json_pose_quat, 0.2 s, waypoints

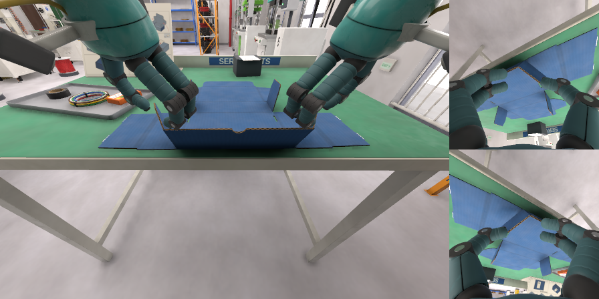R 411 -141 86, 25 9 -96, -55 83 -7, 49, tips 0 -34 130, 12 32 131, -12 32 132. L 405 99 88, 26 -8 -96, 51 86 6, 49, tips 0 34 130, 12 -32 131, -12 -33 131. Base. Head 0 40. Camera 192 0 196, 77 0 -64, 0 -100 0
{"right": {"position": [0.411, -0.141, 0.086], "rotation": [0.134, -0.289, 0.948, 0.006], "gripper": 0.049, "thumb": [0.000, -0.034, 0.130], "index": [0.012, 0.032, 0.131], "middle": [-0.012, 0.032, 0.132]}, "left": {"position": [0.405, 0.099, 0.088], "rotation": [0.137, 0.265, 0.954, -0.006], "gripper": 0.049, "thumb": [0.000, 0.034, 0.130], "index": [0.012, -0.032, 0.131], "middle": [-0.012, -0.033, 0.131]}, "base": [0.000, 0.000, 0.000], "head": [0.002, 0.697]}

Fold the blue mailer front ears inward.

{"right": {"position": [0.399, -0.144, 0.082], "rotation": [0.131, -0.356, 0.925, -0.029]}, "left": {"position": [0.391, 0.102, 0.084], "rotation": [0.135, 0.330, 0.934, 0.031], "index": [0.012, -0.033, 0.131]}, "head": [0.004, 0.697]}
